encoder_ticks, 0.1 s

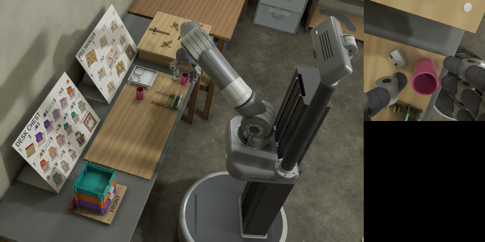R joints 20 48 -53 104 30 63 71, 339 -464 72, 0 1 -100, -100 4 0, 48, tips 0 -37 176, 30 35 178, 0 35 178, -30 35 178. Torso joints 710. Base. Camera 458 1107 1608, -6 -63 -77, -100 -3 9
2270,2590,1442,3230,2391,2769,2854,48,0,-37,176,30,35,178,0,35,178,-30,35,178,710,0,0,2048

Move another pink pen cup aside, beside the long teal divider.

2274,2597,1448,3232,2403,2758,2852,49,0,-36,176,30,34,178,0,34,178,-30,35,178,710,0,0,2048
